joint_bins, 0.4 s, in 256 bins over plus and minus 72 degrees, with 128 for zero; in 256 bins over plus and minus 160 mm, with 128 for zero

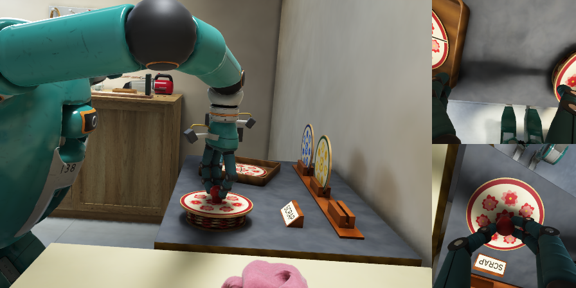R joints 120 49 -90 104 100 -77 -42, 469 -45 71, -1 1 -100, -51 86 1, 21, tips 0 -19 145, 12 20 146, -12 19 146. L joints 119 62 -90 112 -82 80 -15, 462 138 75, 0 7 -100, 1 -100 -7, 126, tips 0 94 132, 12 -93 134, -12 -94 134. Torso joints 398. Base. Camera 486 -883 338, -3 98 -20, 100 5 6

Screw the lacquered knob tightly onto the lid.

132 128 123 129 131 132 211 11 128 131 125 128 125 126 128 125 126 128 128 128 128 128 128 128 255 128 128 128 128 128 128 128 128 128 127 128 128 128
